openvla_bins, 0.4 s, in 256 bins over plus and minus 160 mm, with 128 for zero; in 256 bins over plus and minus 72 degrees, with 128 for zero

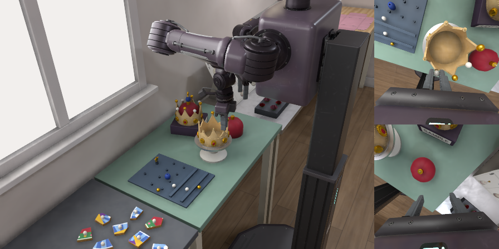R 259 -147 1664, 5 84 54, -19 -52 83, 66. L 150 5 1443, 6 84 54, 33 -53 78, 14. Base. Camera 966, -5 -84 -54

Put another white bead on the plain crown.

128 128 128 128 128 128 152 128 133 130 128 127 128 25 128 128 128
